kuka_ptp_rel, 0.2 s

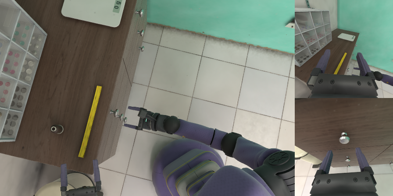R joints 25 1 -43 72 -152 16 -17, 431 108 79, 65 66 -39, 71 -70 0, 59. L joints 15 35 49 135 -97 75 -14, 356 274 429, 91 -41 -7, -41 -91 -5, 68. Torso joints 233. Camera 333 92 1098, 12 -8 -99, -53 -85 0

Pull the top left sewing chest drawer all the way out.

R: PTP_REL {A1 0.87, A2 -0.36, A3 -0.77, A4 -2.19, A5 0.92, A6 -1.45, A7 -0.35}
L: PTP_REL {A1 -0.02, A2 -0.01, A3 0.05, A4 0.04, A5 0.03, A6 0.02, A7 0.01}
